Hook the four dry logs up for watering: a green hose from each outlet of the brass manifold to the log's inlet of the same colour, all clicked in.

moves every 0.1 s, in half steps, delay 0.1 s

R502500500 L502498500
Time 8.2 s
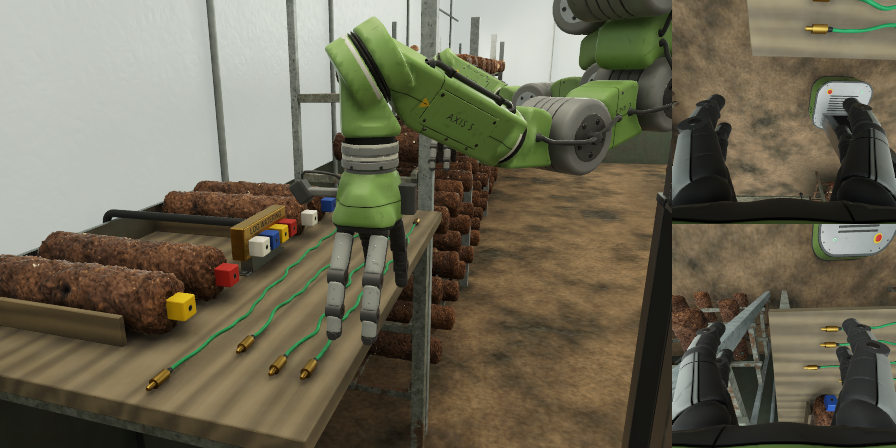C516 R574560612500600500466500406126t518426647i518574647m482574647r482426647e614519550 L507560388500600500534500594126t518574647i518426647m482426647r482574647e572520423

R502496500 L502496500
R502488500e500490500 L502488500e500490500
R502484500e500486500 L502486500e500486500
L502490500
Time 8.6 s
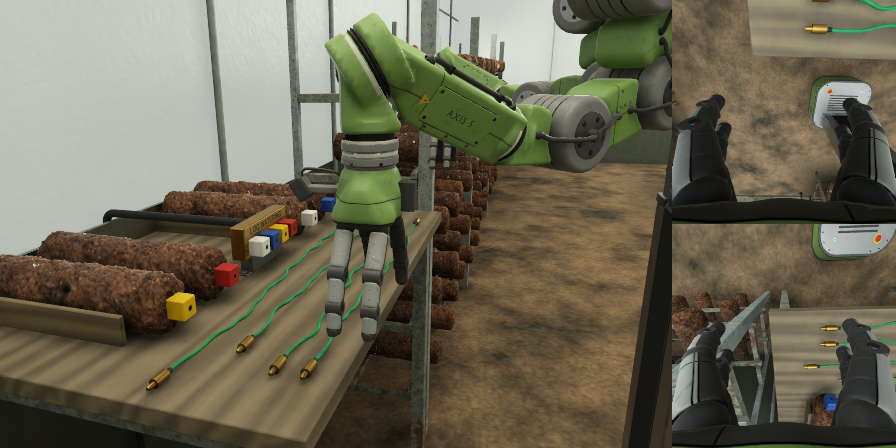C516 R574559612500600500466500406126t518426647i518574647m482574647r482426647e614518550 L507559388500600500534500594126t518574647i518426647m482426647r482574647e572519423

hold
hold
hold
hold
B507505500
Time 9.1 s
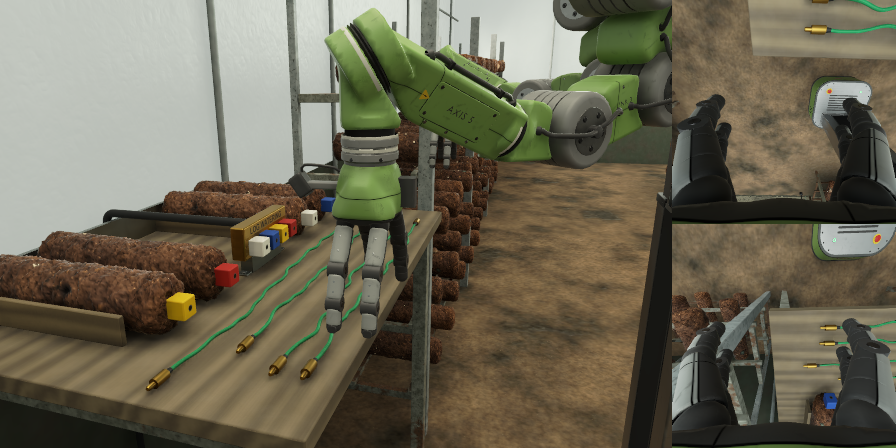C516 R574558612500600500466500406126t518426647i518574647m482574647r482426647e614517550 L507558388500600500534500594126t518574647i518426647m482426647r482574647e572518423

B520513501
B532521501
B538524501
B536523501
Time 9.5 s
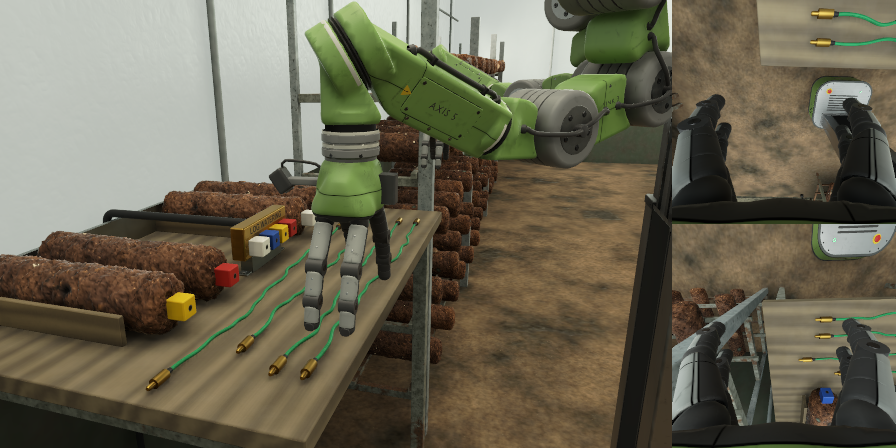C516 R565558610499600500466499406126t518426647i518574647m482574647r482426647e606517548 L499557386499600500534500594126t518574647i518426647m482426647r482574647e564518421

B527517501
hold
hold
hold
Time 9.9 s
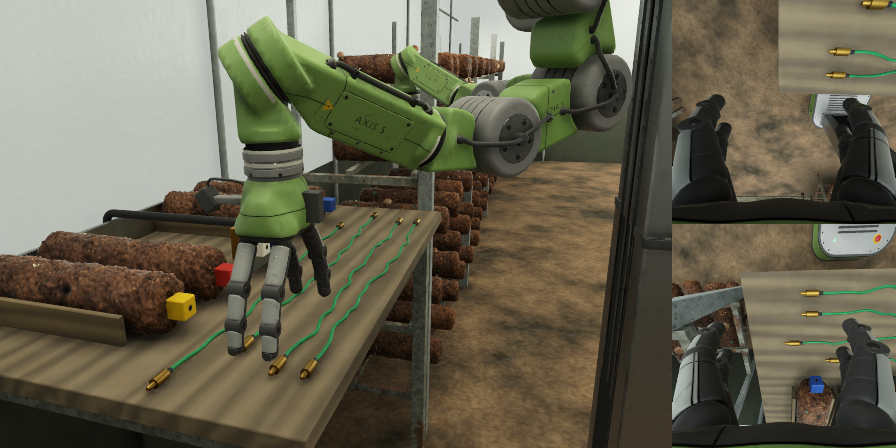C516 R549558606501600500467501406126t518426647i518574647m482574647r482426647e593517545 L484560382501600500534499594126t518574647i518426647m482426647r482574647e551518418

hold
hold
hold
hold
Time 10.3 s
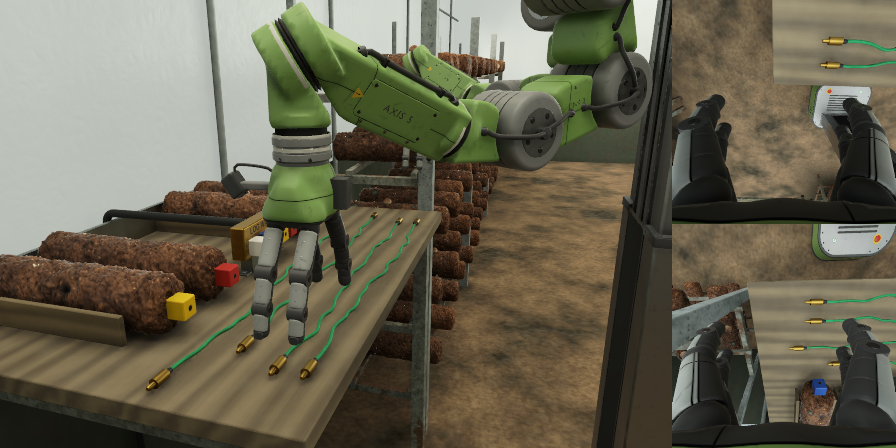C516 R555558607500600500466500406126t518426647i518574647m482574647r482426647e594517545 L489557383500600500534500594126t518574647i518426647m482426647r482574647e552518418

hold
hold
hold
R508500500 L507496503t500499500i500501500m500501500r500499500
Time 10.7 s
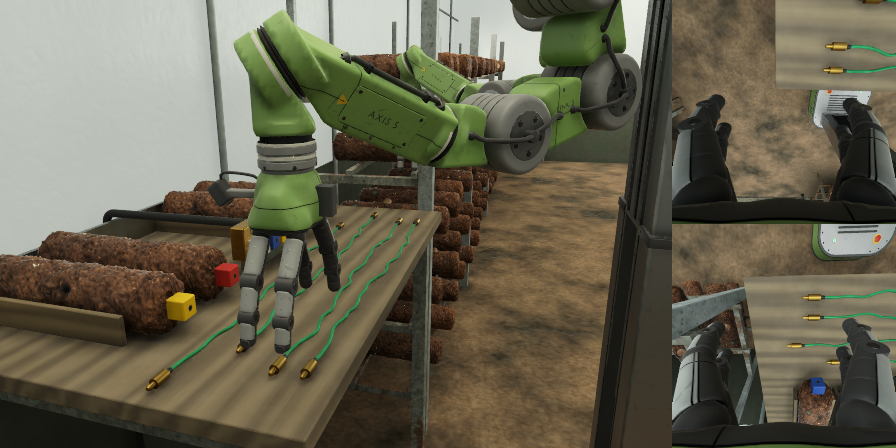C516 R552558607500600500466500406126t518426647i518574647m482574647r482426647e593517545 L487558383500600500534500594126t518574647i518426647m482426647r482574647e552518418

R501504494500502500500t500506500i500494500m500494500r500506500 L502502510500502500500t500494500i500506500m500506500r500494500
R496508484500506500500t500512500i500489500m500489500r500511500 L500508518500506500500t500488500i500512500m500512500r500488500
R497510480500512500500i500489500m500489500r500511500 L501510522500512500500t500488500i500512500m500512500r500488500
R502510481500518500500t500509499i500489499m500489499r500511499 L505510521500518500500t500491500i500511500m500511500r500489500
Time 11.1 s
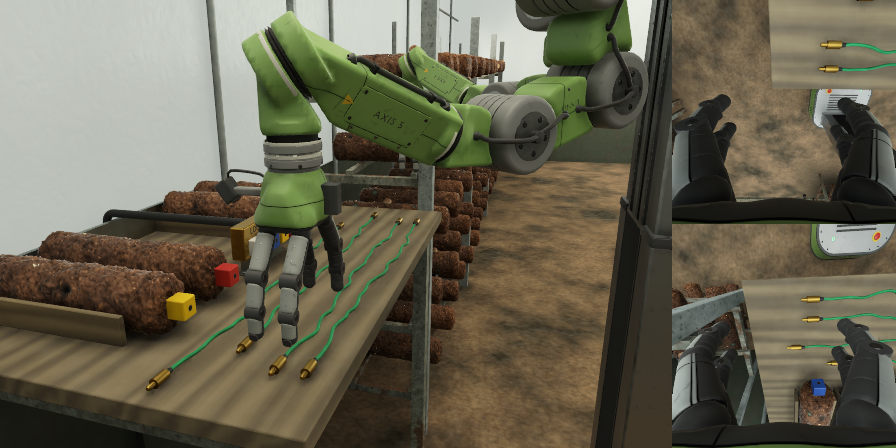C516 R553559605500600500464500407115t518435647i518566647m482566647r482434647e594518544 L488559385500600500536500593115t518565647i518435647m482435647r482565647e552518419

R504508483500524500500t500506500i500489500m500489500r500511500 L507508521500524500500t500494500i500511500m500511500r500489500
R504508483498528500500t500506500i500489500m500489500r500511500 L509506522502528501500t500495500i500511500m500511500r500489500
R502510483498530500500t500506500i500488500m500488500r500512500 L507506523502530501500t500495500i500511500m500511500r500489500
R502510483498532499500t500507500i500489500m500489500r500511500 L506510523502532500500t500494500i500511500m500511500r500489500e509510510
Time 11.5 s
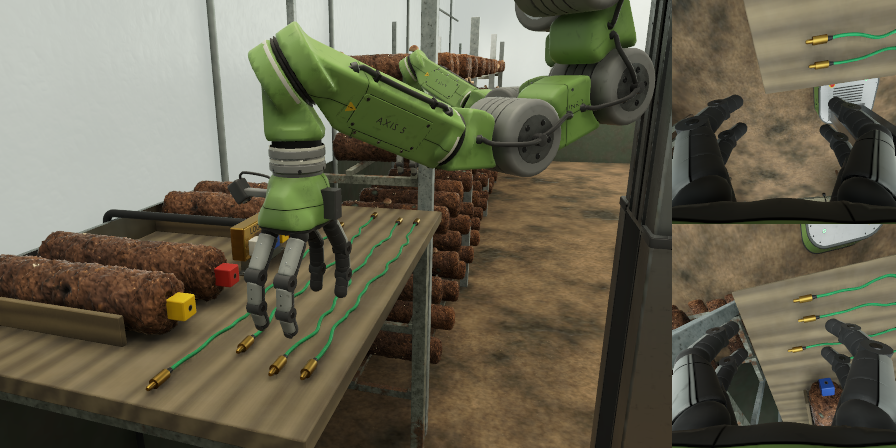C516 R553561601500600499445500416091t518444647i518551647m482551647r482449647e595521541 L489561391500600501554500584091t518556647i518449647m482449647r482551647e556520422

R500512482498532499500t500507500i500489500m500489500r500511500 L504510524500532500500t500493500i500511500m500511500r500489500
R500510484500532500500t500508500i500488500m500488500r500512500e505506488 L504510524500532500500t500492500i500511500m500511500r500489500
R502510483500532500500t500508500i500488500m500488500r500512500e507502486 L506506523502532500500t500491500i500512500m500512500r500488500
R502510483500532500500t500509500i500488500m500488500r500512500e507502488 L507508523502532501500t500491500i500512500m500512500r500488500
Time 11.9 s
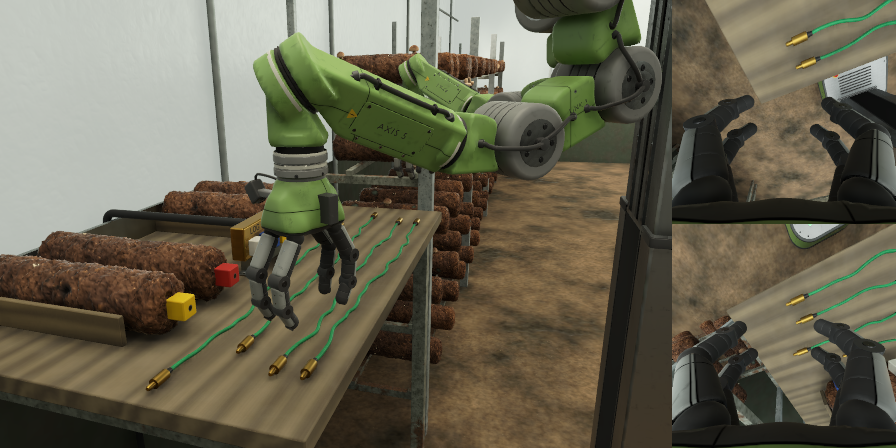C516 R553564598501600499429500429071t518452647i518540647m482540647r482460647e596523540 L489563395500600501570500571072t518548647i518460647m482460647r482540647e557521423

R502512481498532500500t500509500i500488500m500488500r500512500e505506488 L507510521502532501500t500491500i500512500m500512500r500488500
R502512483498532500500t500510500i500488500m500488500r500512500e505506488 L505510521500532500500t500490500i500512500m500512500r500488500
R502512483498534500500t500512500i500488500m500488500r500512500e506506490 L504508524500532500500t500488500i500512500m500512500r500488500
R501512485500532500500t500512500i500494500m500494500r500506500 L504510524500532502500t500488500i500506500m500506500r500494500
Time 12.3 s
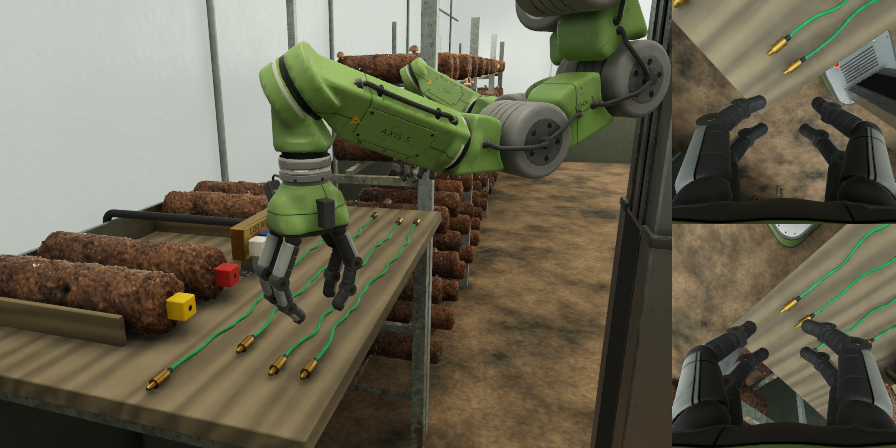C516 R553567594500600498413499450043t518465647i518524647m482524647r482476647e598524536 L490565400500600501586499550043t518535647i518476647m482476647r482524647e560521426

R502512483500532500500t500512500i500495500m500495500r500505500 L505512521502532501500t500487500i500505500m500505500r500495500
R502514483498532500500t500509500i500499500m500499500r500501500 L505512521502532500500t500496499i500503499m500503499r500497499
R503514485498532500500t500511496i500481493m500481493r500519493 L507512521502532500500t500488496i500520493m500520493r500480493
R501514485500532500500t500502500i500499500m500499500r500501500e501508498 L505512521500532502500t500497500i500501500m500501500r500499500e507516504
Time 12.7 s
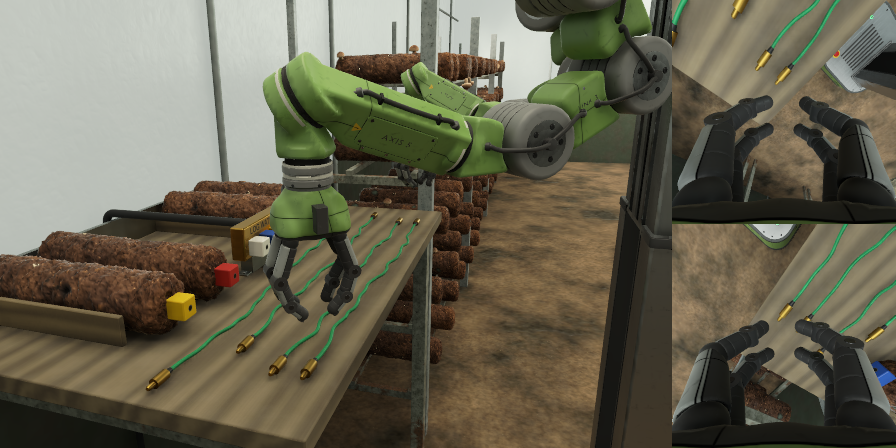C516 R553569591500600497405499469027t518477647i518520647m482520647r482480647e599526535 L490568405500600502595499532028t518524647i518481647m482481647r482519647e561521427

R503514485500532500500t500504499i500495498m500495498r500505498e503500495 L505512519500532502500t500497501e507518504
R503514485498532500500t500515495i500483492m500483492r500517492 L505514519502532500500t500499501i500499501m500499501r500501501
R501512487500532500500t500501501i500505502m500505502r500495502 L505514519502532500500t500499500i500496501m500496501r500504501
R501516487500532500500i500508503m500508503r500492503 L504516518502532500500t500499500
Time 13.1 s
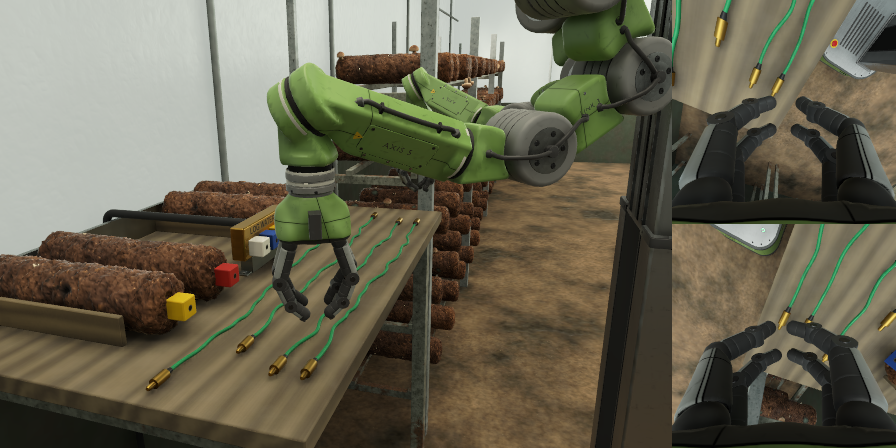C516 R553572588499600497400499492002t518488643i518506642m482507642r482493642e600528533 L491571409500600503600499509019t518520646i518485646m482485646r482515646e563524428

R502516489498532500500 L506518515500532502500i500496501m500496501r500504501
R502516489498532500500 L506518517500532502500
R502516489498530500500 L504518516500530502500
R502516491500528500500 L503516512502528500500
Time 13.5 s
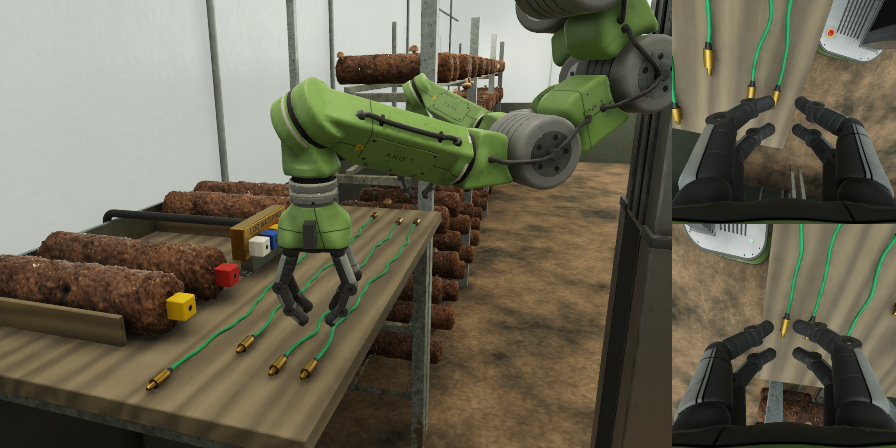C516 R552576586499600496401500515021t518481647i518518647m482518647r482482647e601532531 L492574413500600503599500486022t518519646i518482647m482482647r482518647e565525428

R503516493500524500500 L504520509502524500500
R503518493500520500500 L504522509500520500500
R503522493500516500500 L502526510500514502500
R503526493500510500500 L502526508500510502500
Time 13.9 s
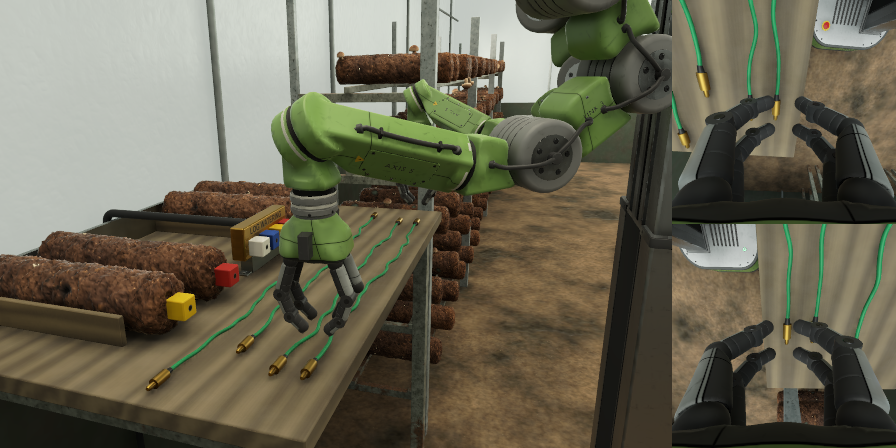C516 R553580585499600496405500531021t518481647i518519647m482519647r482481647e602535530 L492579415501600504595500470022t518519646i518481647m482481647r482519647e566526429

R501522494 L503524503
R501516496500502500500 L502518501
R501508498
L502502500500500500500
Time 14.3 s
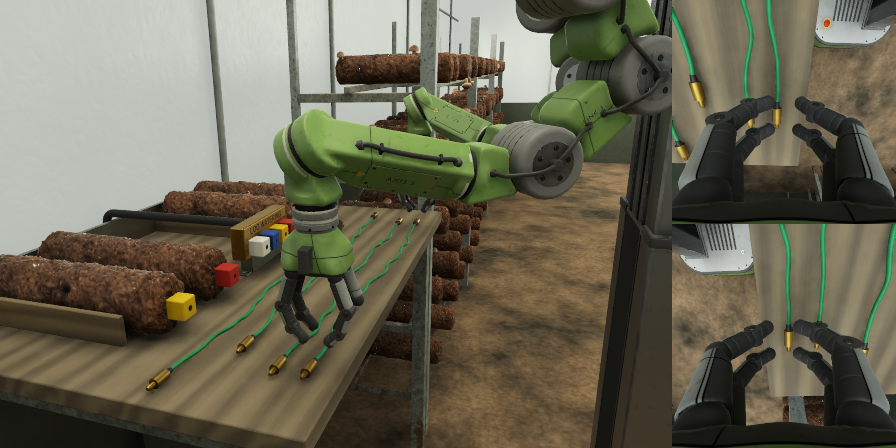C516 R552584584499600496406500535021t518481647i518519647m482519647r482481647e603537529 L492584416501600504594500467022t518519646i518481647m482481647r482519647e566529429

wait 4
L504498499
R504498499
hold
hold
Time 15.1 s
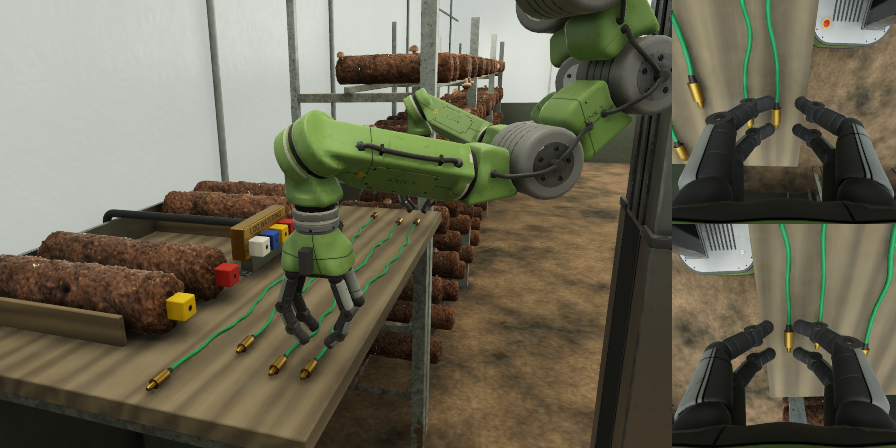C516 R552584584499600496406500535021t518481647i518519647m482519647r482481647e603537529 L492584416501600504594500467022t518519646i518481647m482481647r482519647e567529429

hold
R498510500 L498508499
R492522502 L492520502
R490534502 L488534503500502500500
R488538503 L486540503
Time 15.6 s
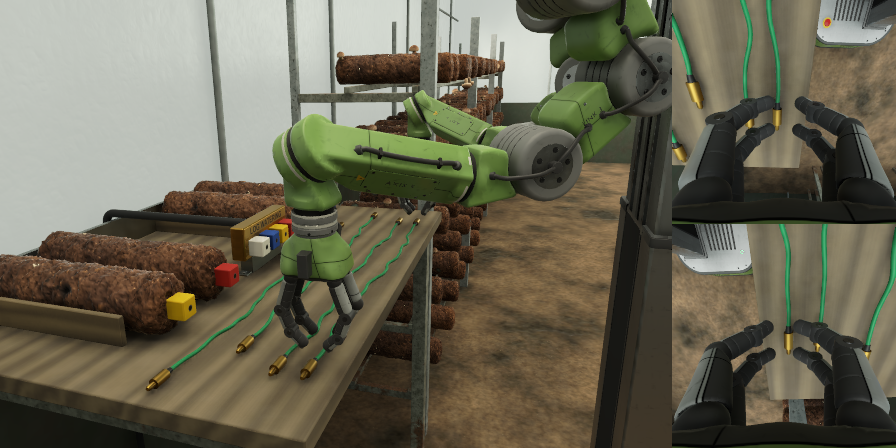C516 R552586584499600496406500535021t518481647i518519647m482519647r482481647e602538529 L491586416501600504594500467022t518519646i518481647m482481647r482519647e566530429

R494538501 L492540502500502500500e494508499
R498532499 L498534500
R502524500 L504524499
R502516500 L504516499
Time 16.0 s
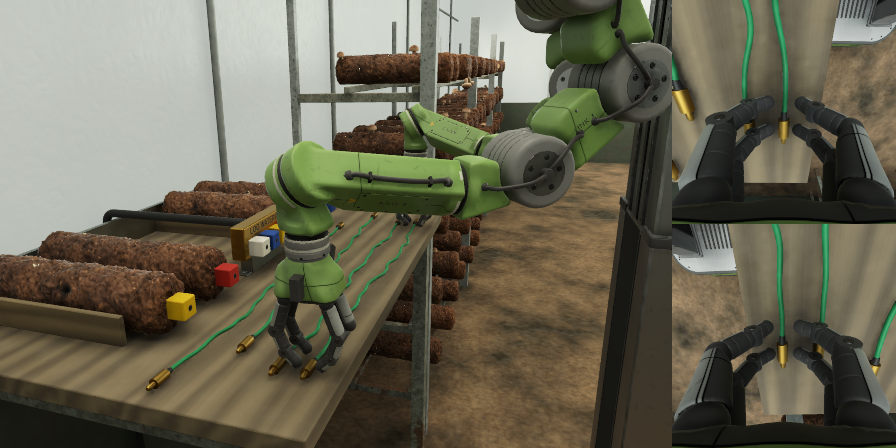C516 R550594584499600496406500535021t518481647i518519647m482518646r482481646e602541530 L489594416502600504594500465022t518519646i518481647m482482646r482519646e564532429

R504514499 L504514499
Rm500501501r500499501 Lr500501501
R502514500
Lr500502501
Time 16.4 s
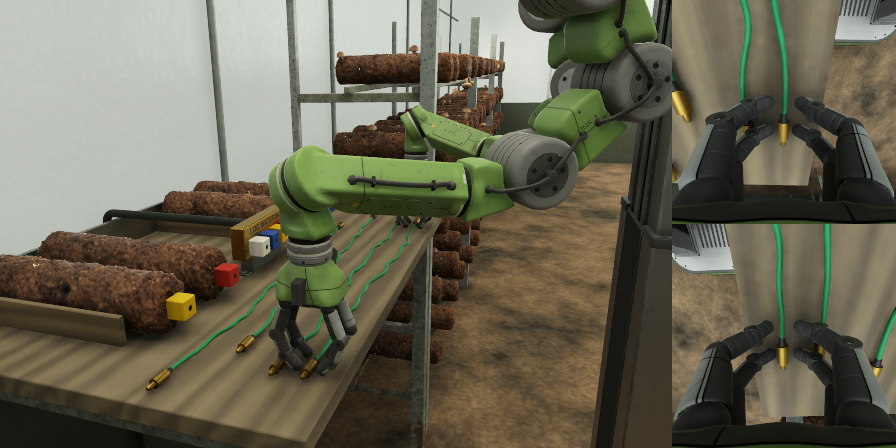C516 R550594584498600497406499535021t518481647i518519647m482519646r482482646e602542530 L489594416500600503594501465022t518519646i518481647m482481646r482518646e564532429

Rt500503500i500497500m500499501r500501501 Lt500497500i500503500m500501501r500499501
Rt500505500i500495500m500497501r500503501 Lt500495500i500505500m500504501r500497501
Rt500505500
Rt500505500i500495500m500496501 Lt500495500i500505500r500496501
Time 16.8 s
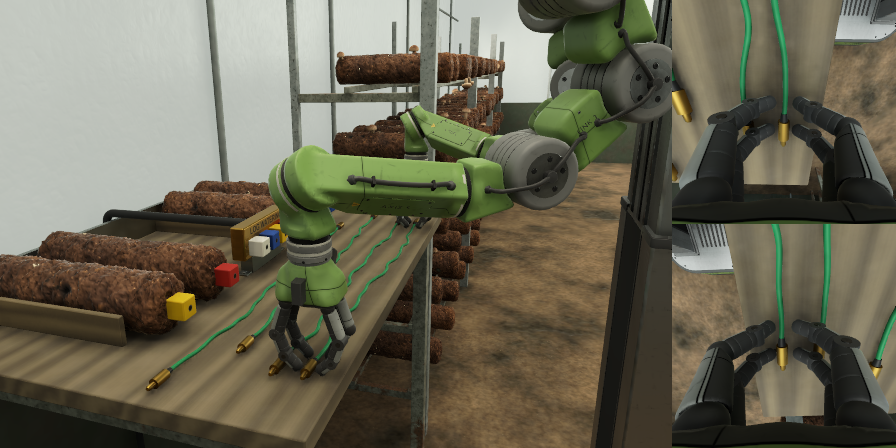C516 R550594584498600497406499535015t518484647i518516647m482518646r482482646e602542530 L489594416500600503594501465016t518516647i518484647m482482646r482518646e564532429

Rt500505500i500495500m500495501r500504501 Lt500495500i500505500m500505500r500496500
Rt500505500i500495500m500495500 Lt500495500i500505500m500505500r500496500
Rt500505500i500495500m500495500r500505500 Lt500495500i500505500m500505500r500495500
Rt500505500i500495500m500494500r500505500 Lt500495500i500505500m500505500
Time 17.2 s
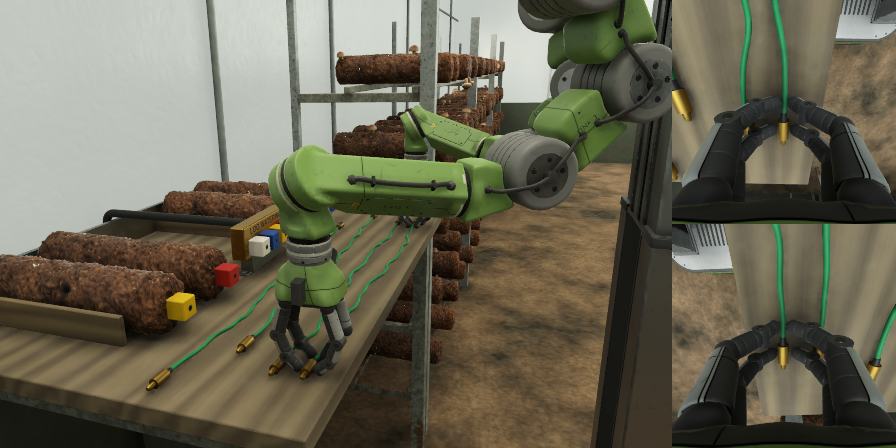C516 R550594584498600498406499535004t518490647i518510647m482516647r482483647e602542530 L489594416500600503594501465005t518510647i518490647m482485646r482515646e564532429

Rt500506500i500494500r500505500 Lt500495500i500506500
Rt500507499i500493499m500495500 Lt500494499i500507499m500501500r500501500
Rt500508499i500492499m500499500r500499500 Lt500497499i500508499m500500499
Rt500505498i500495498m500497499r500502499 Lt500494497i500509496m500507498r500494498
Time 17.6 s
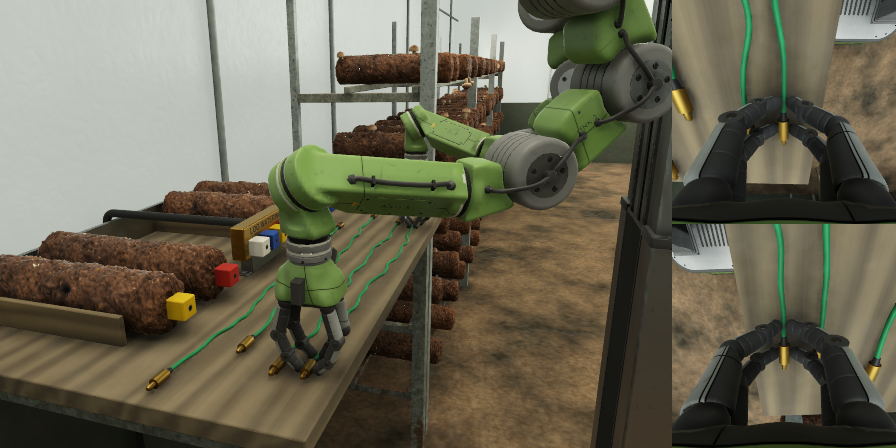C516 R550594584498600497406499535002t519492648i518509648m482514647r482486647e602542530 L489594416500600503594501465003t518509648i518490648m482485647r482514647e564532429

Rt500511495i500485493m500487495r500512496 Lt500487494i500518491m500516494r500484494
Rt500518491i500476487m500478490r500522491 Lt500481490i500526485m500524489r500476489
Rt500522488i500470483m500473486r500526487 Lt500480490i500528485m500525488r500475488
Rm500474487 Lm500524488
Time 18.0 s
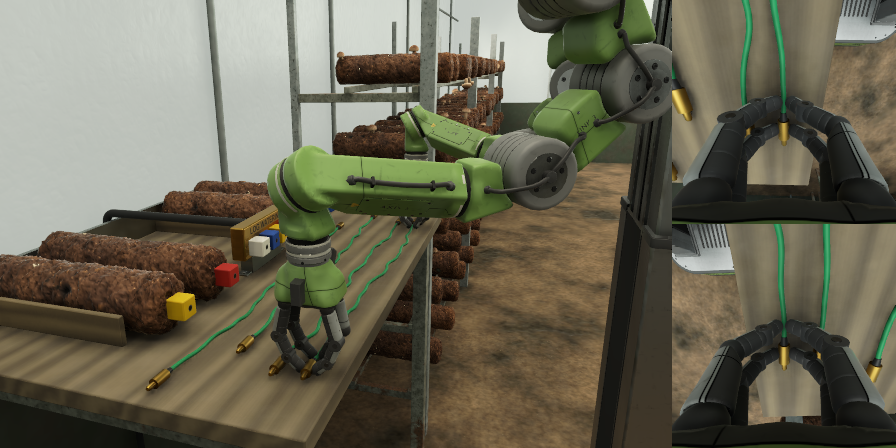C516 R550594584498600497406499535001t519492648i518509648m482513646r482487646e602542530 L489594416500600504594501465002t518508647i518490647m482488646r482513646e564532429

hold
Rt500521489
hold
R501512498t500525485i500465478m500469482r500530483 L505512503t500476487i500534480m500530484r500470484
R501502498t500537474i500451459m500454465r500545466 L505500503t500464475i500548461m500545466r500455467
R501488498t500544463i500444443m500446450r500553451 L505484503t500458465i500555445m500552452r500448452
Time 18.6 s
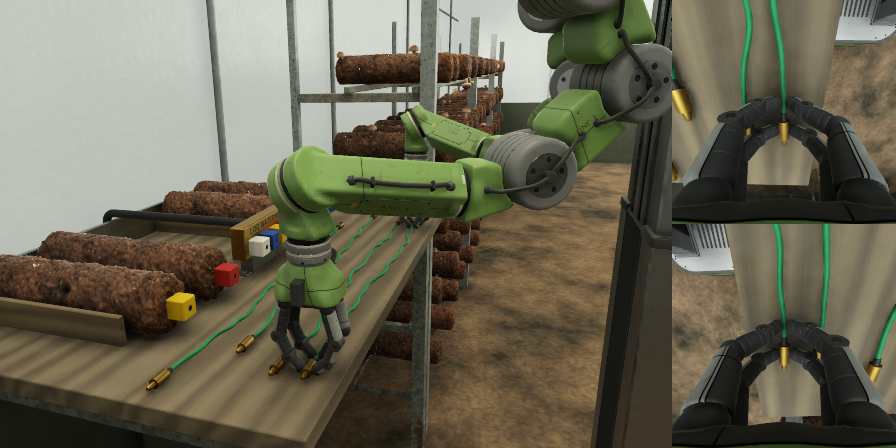C516 R550594584498600496406499535001t519492648i518509648m482512646r482488646e602542530 L489594416500600504594501465002t518508647i518490647m482488646r482512646e564532429

R499466496500496500500i500444442m500446449r500553450e497496503 L502458501500504498500t500457464i500555444m500552451r500448451
R495450495500490500500e493492506 L501440504500506500500
R488456491500482500500r500552451 L504442516500512500500
R480468486500474500500 L503454530500520500500
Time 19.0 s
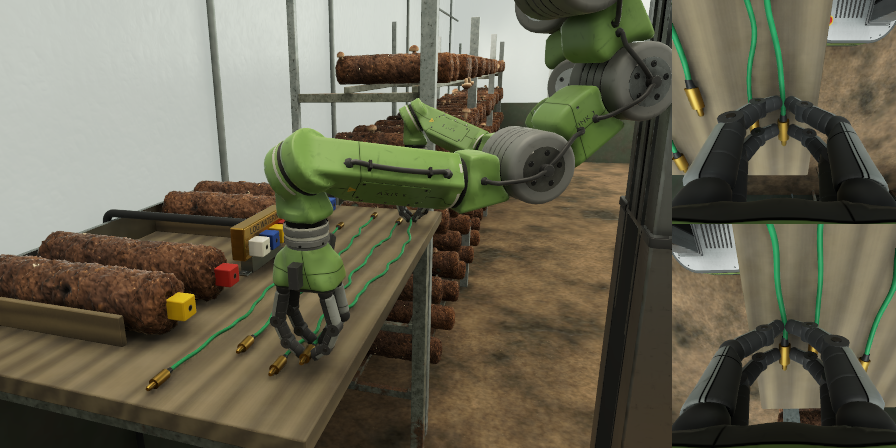C516 R549589584498600496405500532000t519493647i518509648m482512646r482489646e601541530 L489587417501600504593500463001t518508647i518490647m482488646r482511645e564529429

R474478484500468500500 L498468546500528500500t500458465
R471484482498464500500 L497478556502534500500
R469490483498462500500 L496488563500538500500
R469494483500462500500 L499494564500538500500
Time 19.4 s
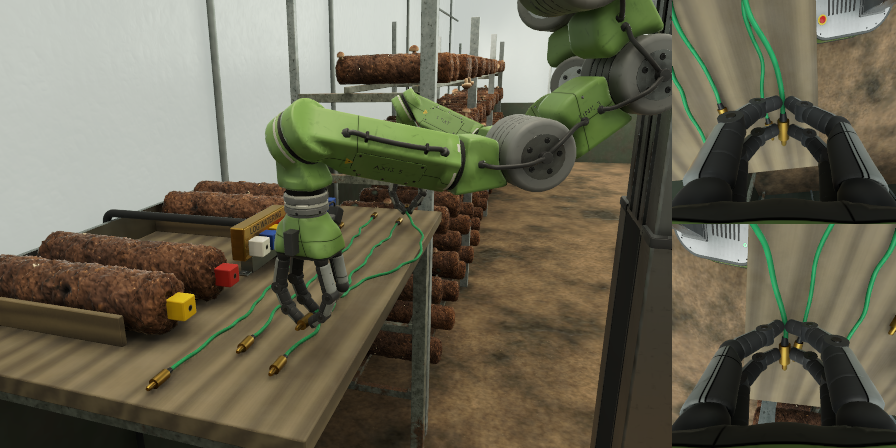C516 R544583581499600496401500511000t519493647i518509648m482512646r482489646e599538532 L489580425502600503585500447001t518507647i518490647m482488646r482511645e564526430

R469496481500464500500 L501498564502538500500
R471496480500464500500 L501500564502538500500
R471498480498462500500 L499500564500540500500
R469498481498462500500 L499500564500540500500
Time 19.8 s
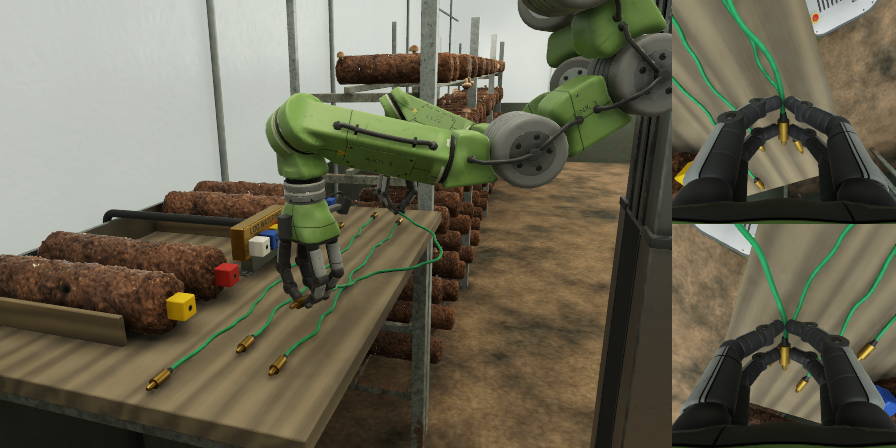C516 R537582576501600496402500480000t519493647i518509648m482512646r482489646e595536533 L488579440503600502564500423001t518507646i518490647m482488646r482511645e562525432

R467500481500464502500 L499500564502538500500
R469500481500464502500 L499500564502538500500
R469500483500462500500 L501500564502538501500
R469500481500462500500 L501500564502540501500
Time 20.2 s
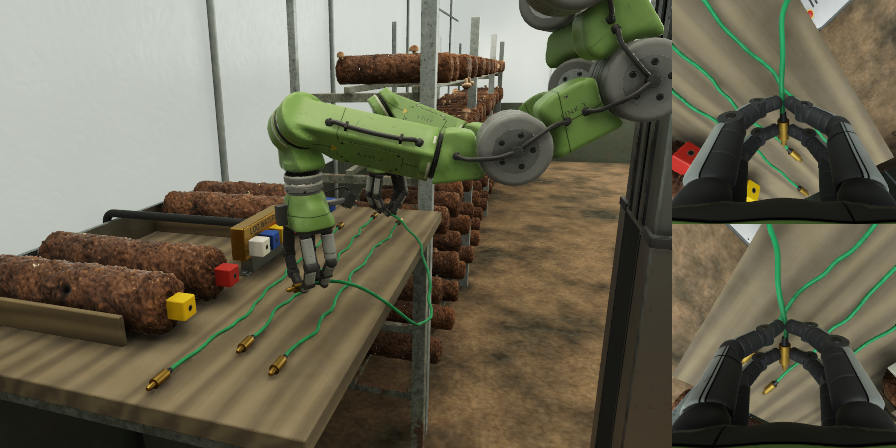C516 R530583573502600496409500458000t519493647i518509648m482512646r482489646e592536534 L488580452504600501544499410001t518507646i518490647m482488646r482511645e560525434

R469500481498464500500 L501502564500540500500
R469498481498464500500 L499500564500538500500
R469500481500462500500 L499500564502538500500
R469500483500462502500 L498498562502538500500e479490524
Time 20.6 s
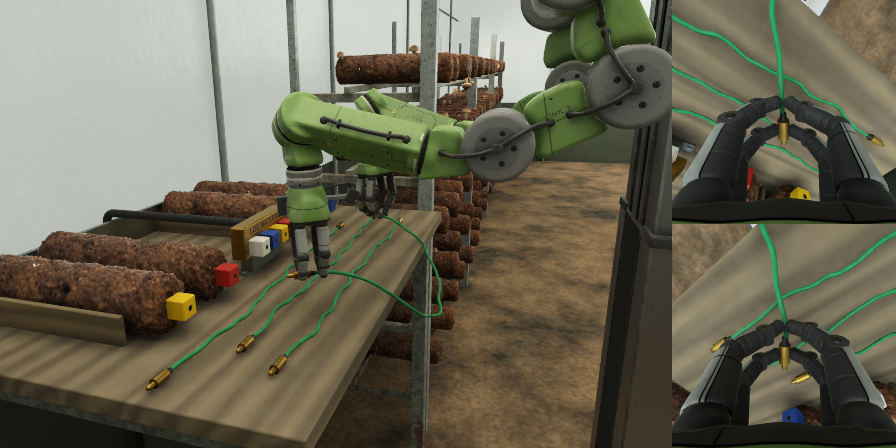C516 R524583569504600496424500435000t519494647i518509648m482512646r482489646e588534535 L487580466504600500516499401001t519507646i518490647m482488646r482511645e556524438

R469500483500462502500 L499500564502540500500e479486525
R469498483500464502500 L499500564502538501500
R469500483500464500500 L498500562500538502500
R468500485500464500500 L496498563500538500500
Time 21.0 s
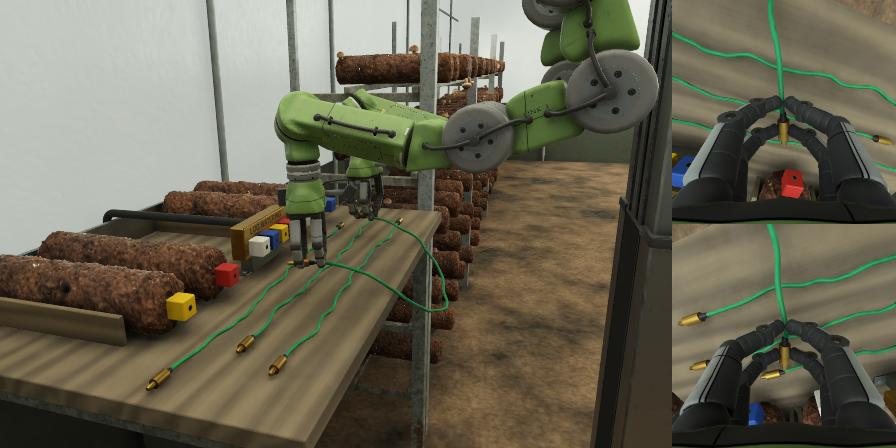C516 R517583566504600497444500417000t519494647i518509648m482512646r482489646e583532535 L486580479504600499488500401001t519507646i518490647m482488646r482511645e552522443

R466498485498468500500 L493498565502532500500
R464498488498474500500 L487498567502526500500
R459498493500482502500 L479500558500516502500
R458498498500490502500 L473498543500508502500
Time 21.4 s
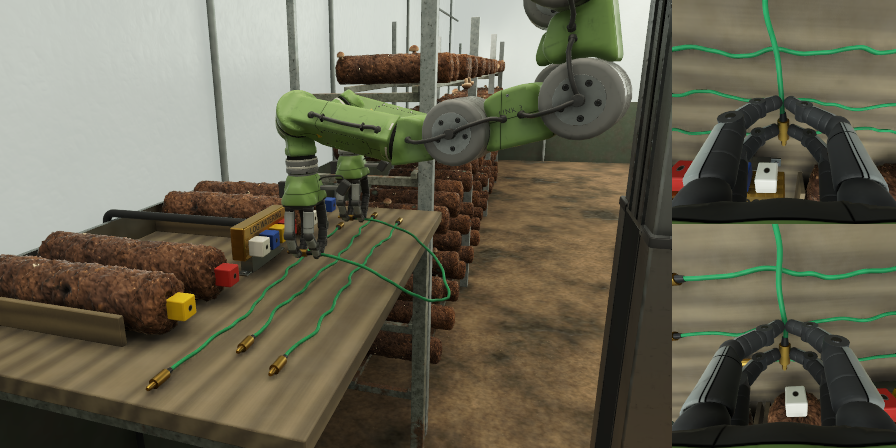C516 R509583563505600497465499406000t519494647i518509648m482512646r482489646e577530536 L484580493504600498465500406001t519507646i518490647m482488646r482511645e546520450

R465498500 L475498526
R478498503 L480498511
R492498502500500500500 L490498502
hold
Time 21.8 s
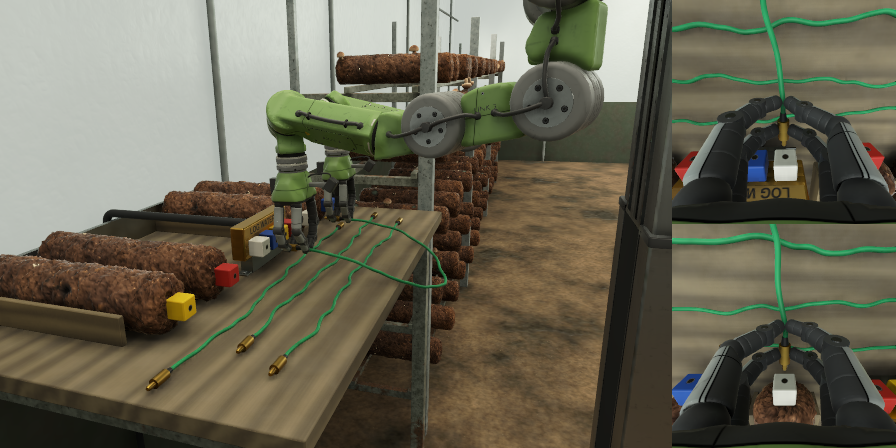C516 R502583563505600498469499405000t519494647i518509648m482512646r482489646e571528537 L479580500503600498462499408001t519507646i518490647m482488646r482511645e540518456

hold
hold
hold
hold
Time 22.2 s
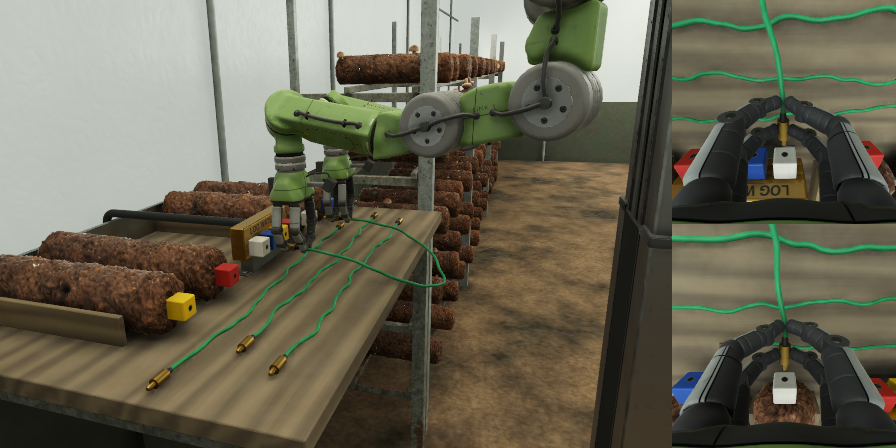C516 R502583563505600498469499405000t519494647i518509648m482512646r482489646e571528538 L479580500503600498462500407001t519507646i518490647m482488646r482511645e540518456

R494498501 L496500499
R490498502 L490500500
R488500503 L486500503500502500500
R488500503 L488500503
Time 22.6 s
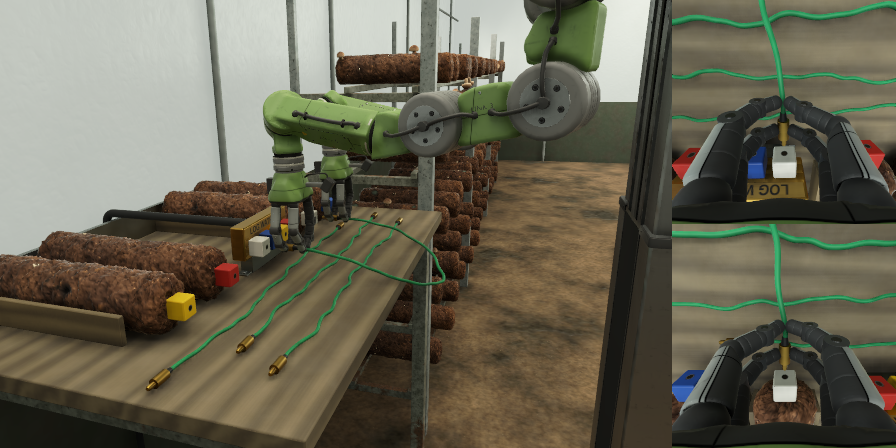C516 R500583564505600498469499405000t519494646i518510648m482512646r482489646e569528538 L477580500503600498462500407001t519507646i518490647m482488646r482511645e539518456

R486498503 L488498503
R488498503 L490498502
R492498502 L490498502
R494500501 L494502501
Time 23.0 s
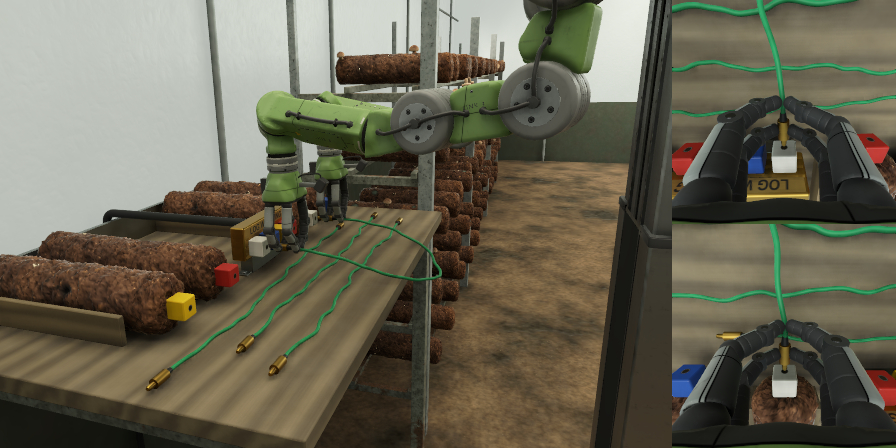C516 R497583565505600498469499405000t519494646i518510648m482512646r482489646e567527539 L474580501503600498461500408000t519506646i518490647m482488646r482511645e536517458

R494502501 L494502501t500459466
R494504501 L494504501
R494502501 L494502501
R494498501 L494498501i500556443
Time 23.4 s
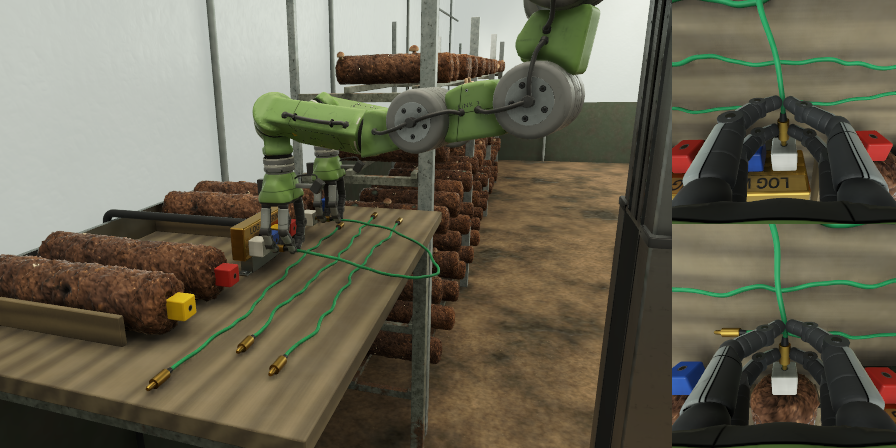C516 R496584565505600498469499405000t519494646i518510648m482512646r482489645e565527540 L473581502503600498461500408000t519506646i518490647m482488646r482511645e534517459

R489498505 L490498502
R483498508 L484500504
R478498509 L477500506
R474498512 L473500506
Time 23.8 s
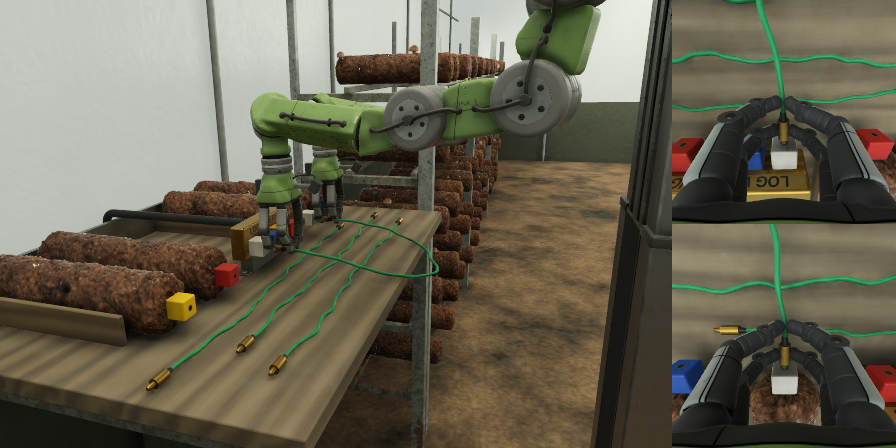C516 R495584566505600497469499405000t519494646i518510648m482512646r482489645e563526540 L472581502503600498461500408000t519506646i518490647m482488646r482511645e533516460

R472498513 L471498507
R467498516502500501500 L467498508r500449452
R467498516 L469500509
hold
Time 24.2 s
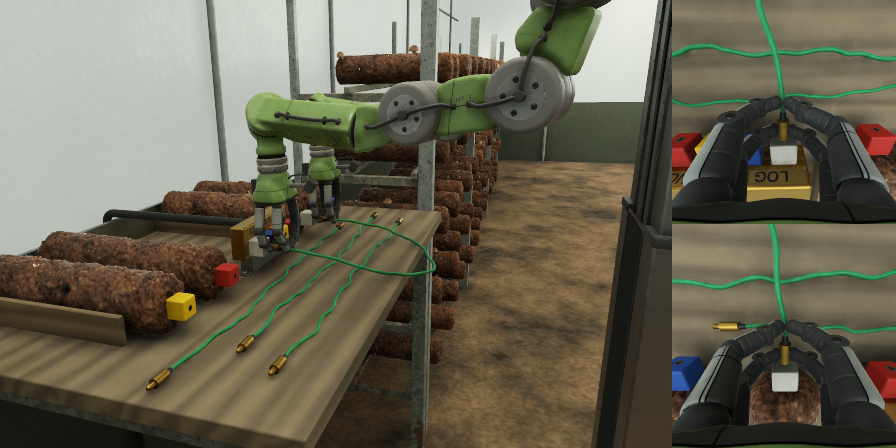C516 R493584567506600497469499405000t519494646i518510648m482513646r482490645e560524542 L470581503504600498461500408000t519506646i518490647m482488646r482511645e529515461

R483500508r500551452 L479500505
R491500504 L486500503
R500500500 L498500499
R507500496 L505500497
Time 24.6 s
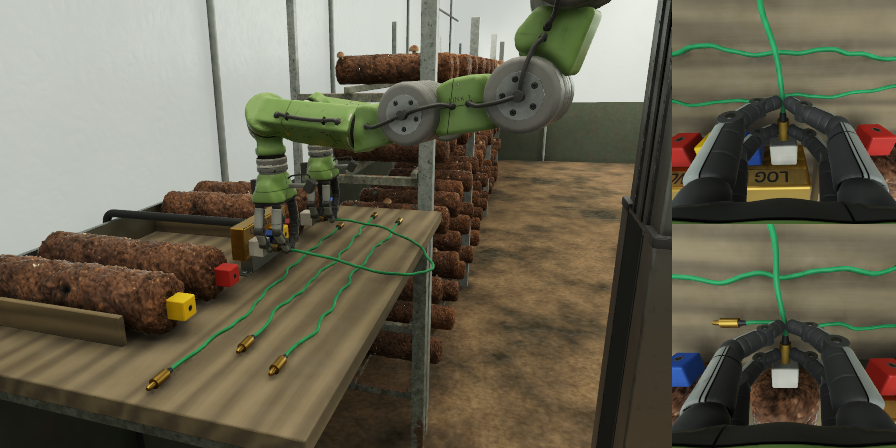C516 R492584567505600498469499405000t519494646i518510648m482513646r482490645e560524542 L470581503504600498461500408000t519506646i518490647m482488646r482511645e530515461

R509500496 L505500497
L505498497
hold
hold
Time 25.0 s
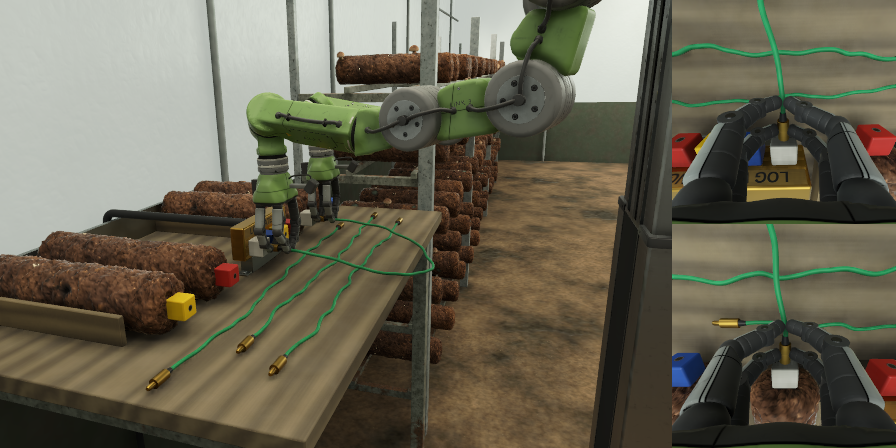C516 R493584567505600498469500405000t519494646i518510648m482512646r482490645e562526541 L470581502503600498461500408000t519506646i518490647m482488646r482511645e532516460

Rt499542465m500446450r500551452 Lt500460467i500555444m500552452r500449453
Rt499532477i500453461m500455466r500542468 L503500497t500469478i500546462m500543467r500458468
Rt500508493i500481487m500481490r500517491 Lt500492494i500519488m500518491r500483491
Rt500489500i500506498m500504500r500494501 Lt500510500i500494498m500496500r500505500
Rt500487500i500510498m500507500r500491501 Lt500513501i500490499m500492501r500508501
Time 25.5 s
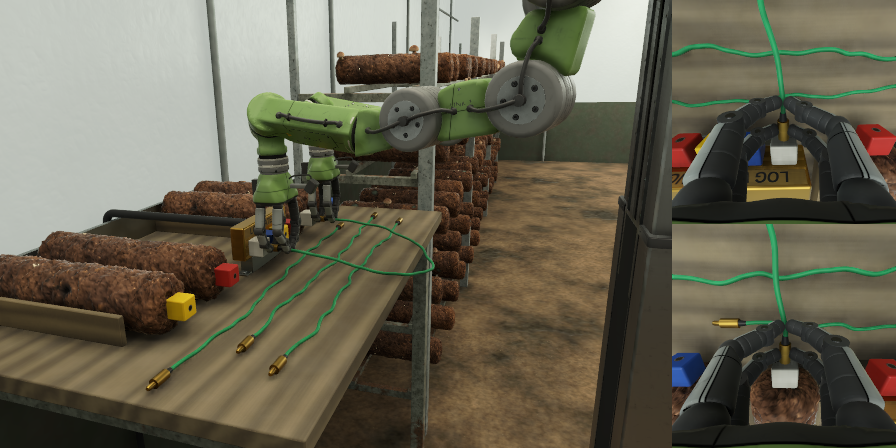C516 R493584567505600498469500405000t519493646i518509648m482513646r482489645e563526540 L470581503503600498461500408001t519507646i518490647m482488646r482512645e533516460

R505500497t500486502i500512500m500508501r500491502 Lt500514502i500489500m500492501r500508502
Rt500493501i500509501r500493501 Lt500507501i500492501m500493501r500507502
Rt500499500i500503500m500502500r500498500 Li500498501m500498501r500502501
Ri500499500 Lt500499500
